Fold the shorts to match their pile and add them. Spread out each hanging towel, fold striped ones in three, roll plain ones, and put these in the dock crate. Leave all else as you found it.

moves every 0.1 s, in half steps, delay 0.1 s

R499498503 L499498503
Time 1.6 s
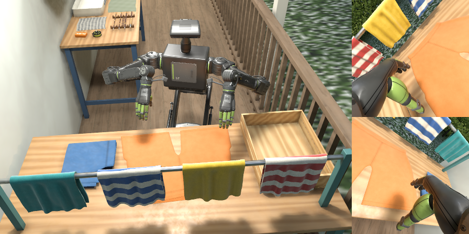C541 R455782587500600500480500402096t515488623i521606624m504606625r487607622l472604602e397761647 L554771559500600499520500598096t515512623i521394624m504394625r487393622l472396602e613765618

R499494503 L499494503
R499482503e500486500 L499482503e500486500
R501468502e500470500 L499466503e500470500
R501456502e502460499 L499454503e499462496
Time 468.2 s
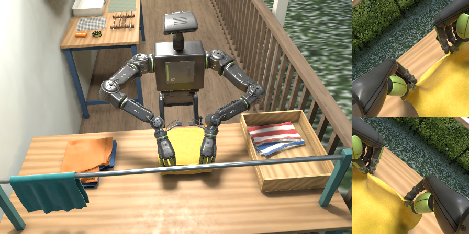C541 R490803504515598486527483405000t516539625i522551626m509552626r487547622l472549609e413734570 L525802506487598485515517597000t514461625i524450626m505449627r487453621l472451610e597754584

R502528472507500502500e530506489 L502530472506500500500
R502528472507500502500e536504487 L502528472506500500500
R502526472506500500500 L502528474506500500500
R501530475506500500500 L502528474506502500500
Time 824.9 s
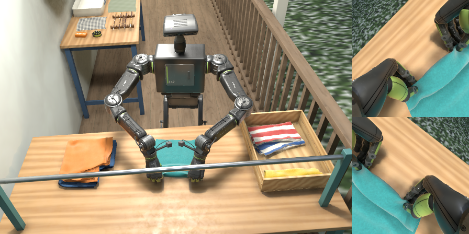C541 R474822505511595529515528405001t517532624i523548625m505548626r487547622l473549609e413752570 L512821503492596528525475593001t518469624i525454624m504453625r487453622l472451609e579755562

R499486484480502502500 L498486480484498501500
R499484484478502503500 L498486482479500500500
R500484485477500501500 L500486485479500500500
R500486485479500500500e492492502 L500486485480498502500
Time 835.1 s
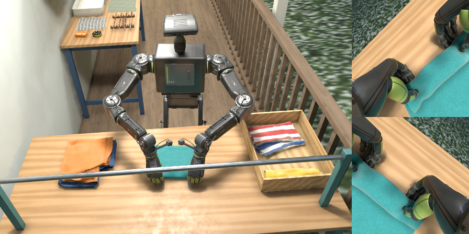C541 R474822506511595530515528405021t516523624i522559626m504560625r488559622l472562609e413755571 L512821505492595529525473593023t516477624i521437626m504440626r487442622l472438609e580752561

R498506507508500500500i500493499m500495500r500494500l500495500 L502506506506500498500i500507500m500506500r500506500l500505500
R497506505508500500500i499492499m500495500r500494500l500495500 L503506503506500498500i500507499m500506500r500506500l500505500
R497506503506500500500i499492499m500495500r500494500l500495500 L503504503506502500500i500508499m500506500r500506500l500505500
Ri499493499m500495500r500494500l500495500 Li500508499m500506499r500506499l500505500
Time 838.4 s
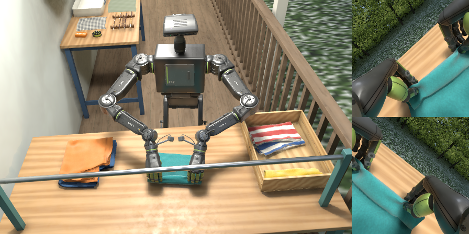C541 R473813495508596475513474404002t517532625i522549625m503548626r487547621l473549609e404758576 L511812492489596475523527594005t518473625i525454624m504452626r487453621l473452609e587755565

R500490515480500502500 L503490516480498502500
R503492516480502502500 L503492516480500502500
R503494518481502500500 L503494518480500502500e512518511
R502496520481500500500 L503496522480498502500
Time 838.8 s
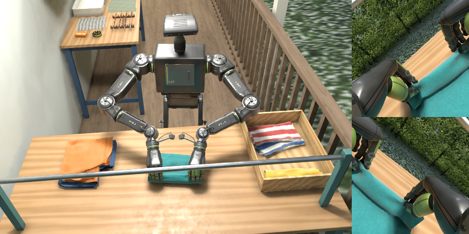C541 R474811497507592461512460409001t517532624i522549625m503548626r487547621l473549609e402763579 L512810495488591461521541589004t518472625i525454624m504452626r487453621l473452609e591759568

R504498526480500502500 L504498526479498500500
R503500530480502502500e494522514 L504498528481500500500
R504500532479502500500 L504500532482500502500
R505504536479500500500 L505504536480498502500
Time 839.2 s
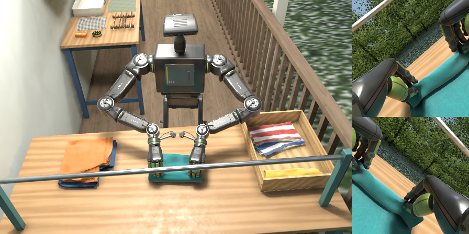C541 R474811503507585447511447416001t517533624i522550625m503548626r487547621l473549609e400768583 L512810500487584448520553582004t518472625i525454624m504452626r487453621l473452609e594764571

R505510542482500502500 L505510542479498500500
R505514544484500501500 L505514542484500501500
R505518542487500500500 L505516542488500502500e510522518
R503518537492500500500 L503516537492500500500e506516513
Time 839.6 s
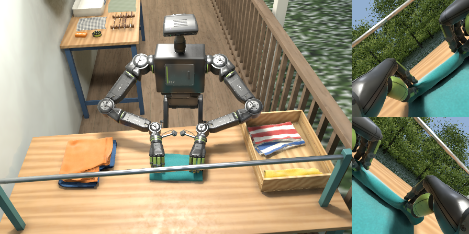C541 R476814511506578437512437423001t517533624i522550626m503548626r487547621l473549609e399775588 L514812509487577438519564575004t518472625i525454624m504452626r487453621l473452609e597771576

R502514527494502502500 L502514527494500500500e501514510
R501510516 L501510516
hold
hold
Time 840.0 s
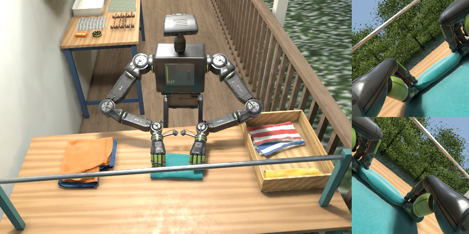C541 R476816515505576435511435425001t517533624i522550626m503548626r487547621l473549609e399777590 L514815512487575435519566573004t517472625i525454624m504452626r487453621l473452609e597773578

hold
R499502504508498500500 L502500506508500500500
R499504509516498497500t500517494i498490496m501497497r500504501l499503500 L503502510518502498500t499479493i495505497m500503497r500496501l499496501
R497502509518498498500t499504498i499507501m500509499r500511501l498510501 L503502510520502498500t498492497i496492501m499490500r500488501l497487501
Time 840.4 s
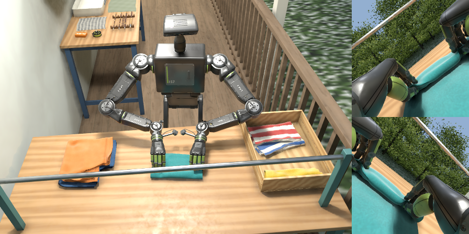C541 R476817516507580440511440421002t517533624i522550626m503549626r487547622l473549609e398776590 L514815513487579441520561577004t517472625i525454624m504452626r487452621l473451609e598772577

R498498507520498498500t498492500i499518501m501517500r500521501l499522501e491476490 L502500508520502498500t498504500i497478502m499479500r500478501l498479501
R498496507520498498500t498488500i499519500m501520499r500522500l500521500 L504496505520500498500t499508500i500476501m500482500r500478500l500481500
R499494504521498500500t498486501i499520499m501517499 L501494504521500500500t499511501i499478499m501485499
R499492504521498500500t499493500i499509498m500509499l501507499 L499492504523502499500t500506500i499488498m500492499l501493499
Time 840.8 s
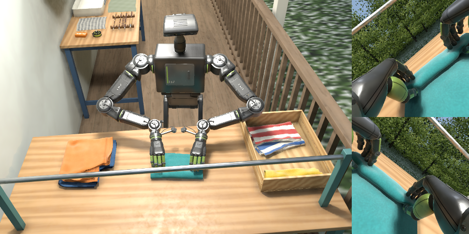C541 R475817517508588453512452413031t515523624i521570626m504569625r487571622l472572610e397772588 L514816515488588454521548585031t515477625i522430626m504431625r487429622l471429610e599768576

R499492504521500500500t500498500i500503499 L500492506523502499500t500502500i499497499m500496500l501496499
R500492506520500498500i500498500 L500492506520502498500e500470487
R502492506520498498500 L502492506520502498500e498470486
R499492504521498500500 L501492504521500500500t500499500e498472488
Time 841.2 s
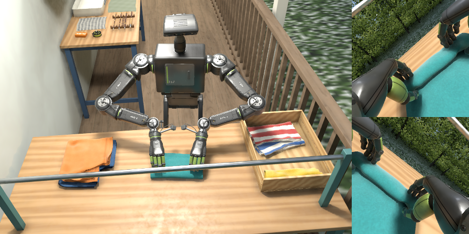C541 R475816519509595469513468406036t515521624i521572626m504573625r487573622l472574609e396767586 L515815516488595471523531592037t515479625i521427625m504427625r487427622l472425609e599762573

R499492504521500500500 L501492504521500500500
R497486505521500500500 L497488505520502498500
R495482506521498500500 L496484508520502498500
R494476500521498500500e500460485 L496478501520500498500
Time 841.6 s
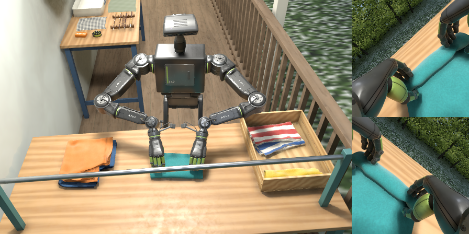C541 R475814520510598483513482403036t515521624i521572626m504573625r487573622l472575609e396762584 L514813518489598484524518595036t515479624i521427625m504427625r487427622l472425609e598756571

R495472491521500500500e503464484 L498474492520500498500
R498474482520500498500e511470482 L498474482521502500500
R500480473520498498500 L500480473521502500500
R499484463521498500500 L499484465520500498500
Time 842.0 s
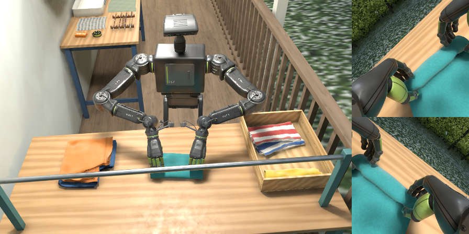C541 R474810517510599499514497401036t515521624i521572626m504573625r487573622l472575609e398754580 L514809515490600500525502597036t515479624i521427625m504427625r487427622l472425609e595750568

R499488456519500500500 L497488457518500498500
R496492455516500499500 L496492453516502499500
R497494457512500498500 L498494454513500500500
R498494473506500500500 L500494473506500500500
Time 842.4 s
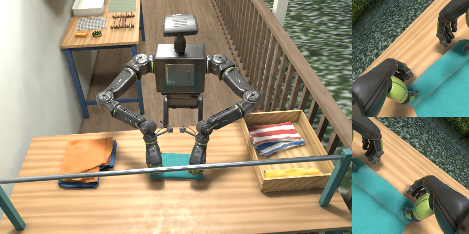C541 R474808506511599512515511402036t515521624i521572626m504573625r487573622l472575609e404752575 L513807504491599514525489596036t515478624i521427625m504427625r487427622l472425609e588748564

R500496494
hold
hold
R499500503 L501500502
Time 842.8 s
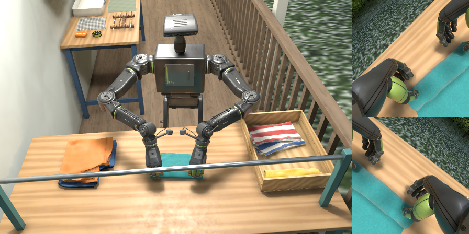C541 R474808506510599513514511402036t515521624i521572626m504573625r487573622l472575609e405752574 L513807504491599514525489596036t515479624i521427625m504427625r487427622l472425609e588747564

R500508500502500499500 L498508501
R503518501 L497516503502500499500
R503524503504500499500 L497524503506500500500
R503528503506500500500 L497528503506500500500
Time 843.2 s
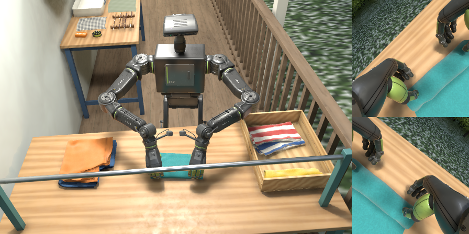C541 R474812506511598515515513402036t515521624i521572626m504573625r487573622l472575609e406753574 L513811504491598516525487596036t515479624i521427625m504427625r487427622l472425609e586749563

R504530501508498500500 L497530505506500500500
R504532501508498500500 L497530505508500500500
R503530501506500500500 L497530503508500500500
R501530504506500500500 L497530503506500500500
